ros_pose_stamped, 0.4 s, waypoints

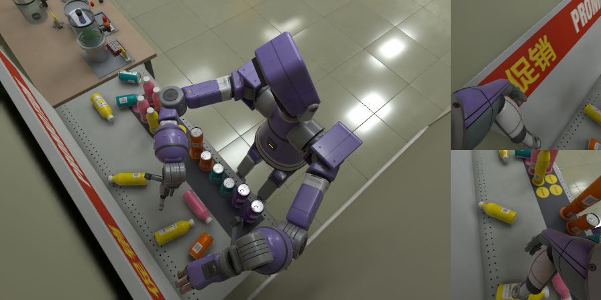R 527 -102 152, 58 31 -75, -50 -60 -63, 76, tips 14 2 124, 21 92 126, 4 92 125, -12 92 122. L 578 197 399, 16 -1 -99, -93 33 -15, 77, tips 15 -1 125, 21 -93 125, 4 -92 125, -13 -93 121. Base. Camera 572 218 1214, -32 -28 -90, -77 64 7
right_pose: {position: {x: 0.5272, y: -0.1018, z: 0.1518}, orientation: {x: -0.867, y: 0.356, z: -0.221, w: 0.272}}
right_gripper: {position: 0.0758}
right_thumb: {thumb_x: 0.0145, thumb_y: 0.0015, thumb_z: 0.1241}
right_index: {index_x: 0.0208, index_y: 0.0922, index_z: 0.1256}
right_middle: {middle_x: 0.0044, middle_y: 0.0924, middle_z: 0.1255}
right_ring: {ring_x: -0.0122, ring_y: 0.0921, ring_z: 0.1218}
left_pose: {position: {x: 0.5778, y: 0.1975, z: 0.3994}, orientation: {x: -0.577, y: 0.813, z: -0.048, w: 0.061}}
left_gripper: {position: 0.0769}
left_thumb: {thumb_x: 0.0152, thumb_y: -0.0006, thumb_z: 0.1246}
left_index: {index_x: 0.0211, index_y: -0.0926, index_z: 0.1255}
left_middle: {middle_x: 0.0037, middle_y: -0.0924, middle_z: 0.1255}
left_ring: {ring_x: -0.0127, ring_y: -0.0930, ring_z: 0.1215}
base: {forward: 0.0000, left: 0.0000, turn_left: 0.000}

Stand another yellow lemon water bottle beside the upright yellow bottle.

right_pose: {position: {x: 0.5597, y: -0.0315, z: 0.1209}, orientation: {x: -0.955, y: 0.172, z: -0.196, w: 0.141}}
right_thumb: {thumb_x: 0.0146, thumb_y: 0.0009, thumb_z: 0.1241}
right_index: {index_x: 0.0208, index_y: 0.0923, index_z: 0.1256}
right_middle: {middle_x: 0.0039, middle_y: 0.0927, middle_z: 0.1255}
right_ring: {ring_x: -0.0122, ring_y: 0.0928, ring_z: 0.1218}
left_pose: {position: {x: 0.5776, y: 0.1975, z: 0.3998}, orientation: {x: -0.577, y: 0.813, z: -0.048, w: 0.061}}
left_gripper: {position: 0.0768}
left_thumb: {thumb_x: 0.0153, thumb_y: -0.0014, thumb_z: 0.1246}
left_index: {index_x: 0.0214, index_y: -0.0931, index_z: 0.1254}
left_middle: {middle_x: 0.0039, middle_y: -0.0918, middle_z: 0.1255}
left_ring: {ring_x: -0.0127, ring_y: -0.0922, ring_z: 0.1215}
base: {forward: 0.0000, left: -0.0001, turn_left: 0.000}
